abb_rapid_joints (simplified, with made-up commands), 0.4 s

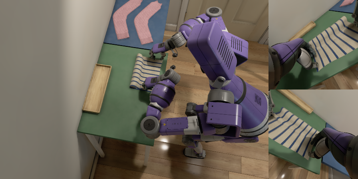R joints 56 75 -31 141 44 -76 59, 430 -250 37, -1 0 -100, 100 0 -1, 29, tips 15 25 124, 23 68 126, 6 69 125, -10 40 66. L joints 109 18 -88 125 40 -104 100, 431 -39 36, 0 0 -100, -100 0 0, 28, tips 15 -25 124, 24 -68 125, 6 -68 125, -10 -40 66. Torso joints 305. Base. Camera 366 634 1402, 11 -42 -90, -98 -21 -2
T_ROB_R: MoveAbsJ [56.3,74.7,-30.7,140.7,44.1,-76.0,59.3], v10, fine, tool0;
T_ROB_R: g_MoveTo 28.7;
T_ROB_R: Set_thumb [15.3,24.8,124.3];
T_ROB_R: Set_index [23.4,68.2,125.5];
T_ROB_R: Set_middle [6.4,68.8,125.0];
T_ROB_R: Set_ring [-10.0,40.2,66.0];
T_ROB_L: MoveAbsJ [108.6,17.7,-88.4,125.1,39.6,-104.4,99.9], v10, fine, tool0;
T_ROB_L: g_MoveTo 28.4;
T_ROB_L: Set_thumb [15.2,-24.7,124.0];
T_ROB_L: Set_index [23.6,-68.2,124.9];
T_ROB_L: Set_middle [6.4,-68.0,124.9];
T_ROB_L: Set_ring [-9.8,-40.3,65.9];
Set_torso [305.0];
Set_base [0.0,0.0,0.0];

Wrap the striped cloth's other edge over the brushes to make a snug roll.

T_ROB_R: MoveAbsJ [54.9,76.3,-30.5,141.9,43.7,-75.0,60.6], v20, fine, tool0;
T_ROB_R: g_MoveTo 28.9;
T_ROB_R: Set_thumb [15.2,24.4,123.9];
T_ROB_R: Set_index [23.3,68.8,125.7];
T_ROB_R: Set_middle [6.4,69.4,125.1];
T_ROB_R: Set_ring [-10.0,40.2,66.1];
T_ROB_L: MoveAbsJ [108.4,17.4,-89.0,126.2,39.6,-105.3,101.0], v30, fine, tool0;
T_ROB_L: g_MoveTo 28.5;
T_ROB_L: Set_thumb [15.3,-24.2,124.1];
T_ROB_L: Set_index [24.0,-68.4,124.8];
T_ROB_L: Set_middle [6.5,-67.9,125.0];
T_ROB_L: Set_ring [-9.8,-40.7,66.5];
Set_base [-0.1,0.1,0.0];
